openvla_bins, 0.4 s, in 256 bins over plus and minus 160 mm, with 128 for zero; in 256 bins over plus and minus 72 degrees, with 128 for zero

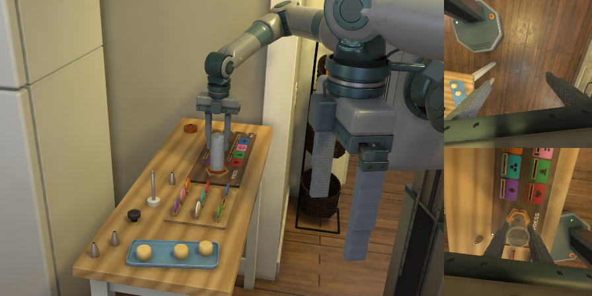R -14 -8 1530, -3 90 43, 98 11 -18, 43. L 144 86 613, -3 90 43, 11 43 -90, 128. Base. Camera 1548, 3 -91 -42

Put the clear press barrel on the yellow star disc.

128 129 128 128 128 128 111 128 128 128 128 128 128 255 128 128 128
